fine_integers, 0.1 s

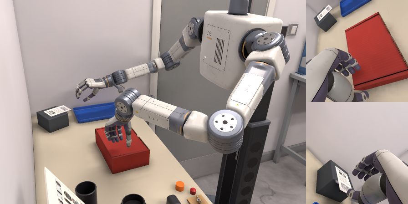R 608 -419 142, 66 -9 -75, 74 23 63, 30, tips 15 24 124, 21 69 125, 4 69 126, -12 70 122, -27 72 109. L 515 39 142, -11 9 -99, -27 96 11, 47, tips 15 -16 124, 21 -78 125, 4 -78 125, -12 -79 122, -27 -81 109. Base. Camera 754 904 710, -34 -84 -41, -93 36 4
60841,-41936,14199,15706,19158,4890,2972,1479,2432,12438,2081,6890,12540,400,6919,12554,-1218,6996,12164,-2716,7178,10936,51474,3909,14234,4228,-30125,-1527,4724,1511,-1565,12404,2125,-7772,12529,389,-7805,12530,-1236,-7884,12179,-2747,-8066,10909,0,0,0

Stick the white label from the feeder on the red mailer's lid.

62710,-46518,13526,14547,19124,5018,3025,1464,2394,12443,2078,6913,12544,402,6939,12561,-1221,6990,12167,-2721,7160,10935,50385,4506,13832,4091,-30126,-1423,4702,1532,-1599,12416,2080,-7727,12517,393,-7757,12515,-1241,-7894,12176,-2744,-8049,10910,1,2,0
